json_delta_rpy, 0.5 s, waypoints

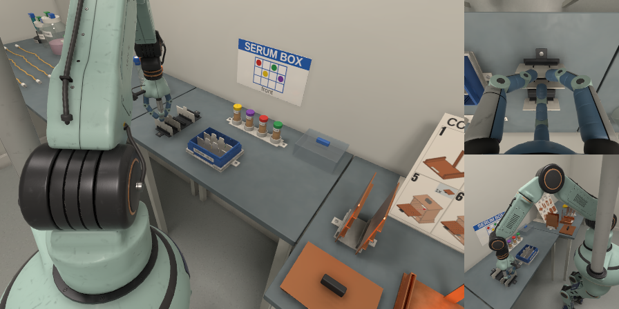R 301 453 77, 0 0 -100, 34 94 0, 16, tips 0 -16 147, 14 7 146, -14 8 146. Base. Camera -40 -302 601, 51 55 -67, 75 -66 3

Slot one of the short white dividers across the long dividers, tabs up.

{"arm": {"position": {"x": 0.6, "y": -0.4, "z": -14.6}, "thumb": {"thumb_x": 0.0, "thumb_y": 1.1, "thumb_z": -0.6}, "index": {"index_x": 0.2, "index_y": 0.2, "index_z": 0.1}, "middle": {"middle_x": 0.0, "middle_y": 0.8, "middle_z": 0.0}}, "base": {"forward": 0.2, "left": -0.3, "turn_left": 0.0}}
